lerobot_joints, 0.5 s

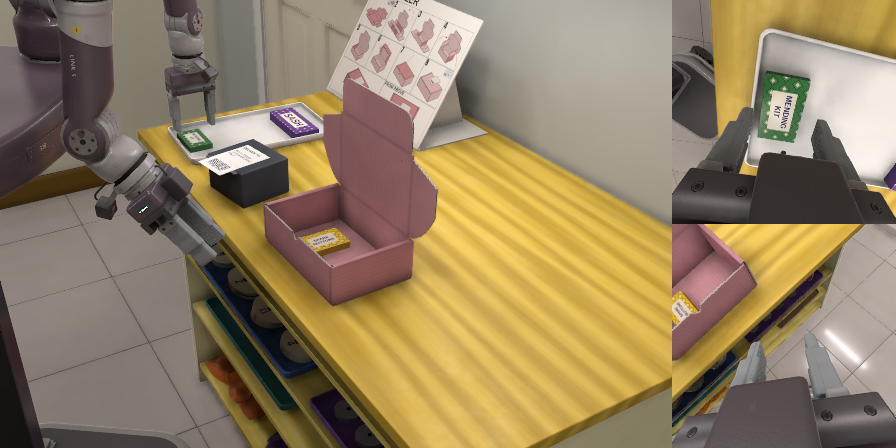R joints -31 7 73 107 26 -46 5, 364 -87 137, 65 2 -76, 3 -100 0, 44. L joints 73 48 28 95 -1 10 53, 164 532 55, 0 0 -100, 82 57 -1, 66. Torso joints 785. Base. Camera 657 -1020 737, -10 86 -51, 99 11 -1
{"right_j1.pos": -31.2, "right_j2.pos": 6.5, "right_j3.pos": 73.2, "right_j4.pos": 106.6, "right_j5.pos": 26.4, "right_j6.pos": -46.0, "right_j7.pos": 4.6, "right_grip.pos": 47, "left_j1.pos": 73.0, "left_j2.pos": 47.6, "left_j3.pos": 28.2, "left_j4.pos": 94.9, "left_j5.pos": -1.3, "left_j6.pos": 9.5, "left_j7.pos": 53.2, "left_grip.pos": 70, "t1.pos": 784.8, "forward.pos": 0.0, "left.pos": 0.0, "turn_left.pos": 0.0}

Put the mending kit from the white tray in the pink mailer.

{"right_j1.pos": -31.3, "right_j2.pos": 6.5, "right_j3.pos": 73.2, "right_j4.pos": 106.6, "right_j5.pos": 26.5, "right_j6.pos": -46.0, "right_j7.pos": 4.5, "right_grip.pos": 47, "left_j1.pos": 73.6, "left_j2.pos": 52.5, "left_j3.pos": 29.0, "left_j4.pos": 91.6, "left_j5.pos": 0.1, "left_j6.pos": 6.9, "left_j7.pos": 51.5, "left_grip.pos": 62, "t1.pos": 784.9, "forward.pos": 0.0, "left.pos": 0.0, "turn_left.pos": 0.0}
